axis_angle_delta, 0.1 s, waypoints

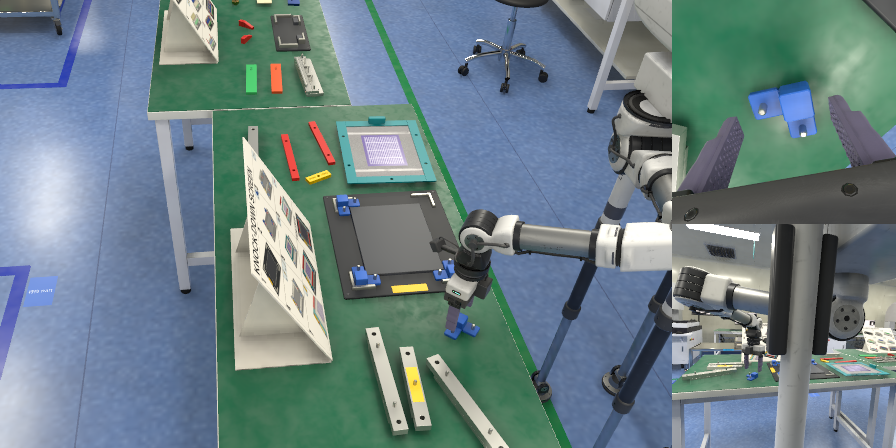R 645 177 850, 0 0 -100, -67 -74 0, 72. Base. Camera 1099 1073 1905, -15 -74 -65, -99 16 5

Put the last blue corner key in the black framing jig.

position: -0.1 0.0 -1.8; rotation: -0.18 -0.34 0.92 0.2
base: 0.1 0.0 0.0
